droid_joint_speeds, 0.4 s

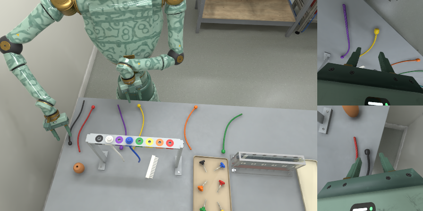R joints 55 63 -99 87 54 -24 -136, 459 -394 56, 48 13 -87, 25 -97 0, 52. L joints 25 6 -68 107 56 -138 131, 319 1 123, 31 10 -94, -20 98 4, 52. Torso joints 442. Base. Camera 960 49 1109, -51 7 -86, 14 99 0

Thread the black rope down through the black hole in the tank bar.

[0.00, 0.00, 0.00, -0.01, 0.00, 0.00, -0.01, 0.52, -0.07, 0.04, -0.11, -0.35, -0.33, 0.56, 0.22, 0.52, 0.001, 0.000, 0.000, 0.000]
